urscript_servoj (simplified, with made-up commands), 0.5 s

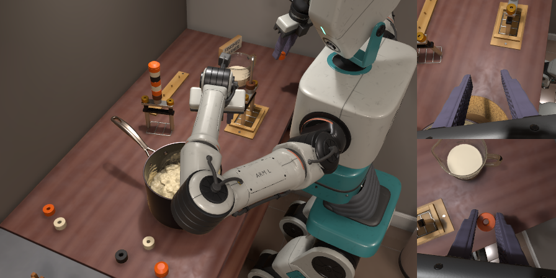R joints 132 68 -106 139 -80 94 91, 345 -277 169, 29 -12 -95, -38 -93 1, 29. L joints 138 69 -114 139 -67 60 6, 341 137 189, 25 -47 -85, -88 -47 -1, 48. Torso joints 326. Base. Camera -90 881 941, 38 -61 -69, -85 -53 0
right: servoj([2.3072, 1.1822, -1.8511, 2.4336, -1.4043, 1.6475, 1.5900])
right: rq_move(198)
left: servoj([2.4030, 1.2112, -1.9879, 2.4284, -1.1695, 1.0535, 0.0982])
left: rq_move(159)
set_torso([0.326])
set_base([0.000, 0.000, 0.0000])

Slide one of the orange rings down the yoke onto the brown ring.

right: servoj([2.3834, 0.7370, -1.7073, 2.2384, -1.1461, 1.6231, 1.8287])
right: rq_move(255)
left: servoj([2.4589, 1.5877, -1.9910, 2.2739, -1.0991, 1.4303, -0.3176])
set_base([0.000, 0.000, -0.0002])
